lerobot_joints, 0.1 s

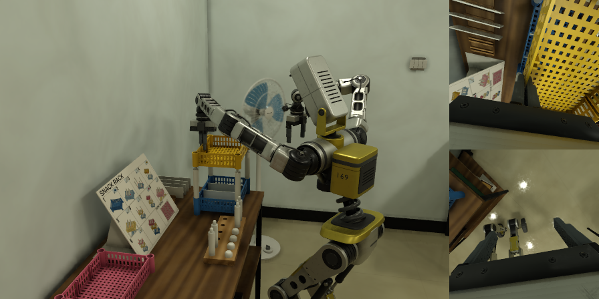R joints -21 133 29 113 -53 77 -143, 378 -278 244, 0 0 -100, 0 -100 0, 110. L joints 113 11 -111 40 -69 107 -34, 564 181 267, -11 17 -98, -86 -51 1, 3. Torso joints 326. Base. Camera -749 1470 867, 64 -70 -32, -74 -67 -1
{"right_j1.pos": -21.1, "right_j2.pos": 132.7, "right_j3.pos": 28.5, "right_j4.pos": 112.7, "right_j5.pos": -52.8, "right_j6.pos": 76.5, "right_j7.pos": -143.2, "right_grip.pos": 100, "left_j1.pos": 112.8, "left_j2.pos": 10.8, "left_j3.pos": -111.1, "left_j4.pos": 40.3, "left_j5.pos": -69.0, "left_j6.pos": 107.0, "left_j7.pos": -33.6, "left_grip.pos": 2, "t1.pos": 326.3, "forward.pos": 0.0, "left.pos": 0.0, "turn_left.pos": 0.0}

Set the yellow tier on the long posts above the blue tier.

{"right_j1.pos": -21.1, "right_j2.pos": 132.6, "right_j3.pos": 28.5, "right_j4.pos": 112.7, "right_j5.pos": -52.8, "right_j6.pos": 76.5, "right_j7.pos": -143.2, "right_grip.pos": 100, "left_j1.pos": 112.0, "left_j2.pos": 11.6, "left_j3.pos": -111.1, "left_j4.pos": 42.1, "left_j5.pos": -69.1, "left_j6.pos": 105.8, "left_j7.pos": -32.7, "left_grip.pos": 0, "t1.pos": 326.4, "forward.pos": 0.0, "left.pos": 0.0, "turn_left.pos": 0.0}
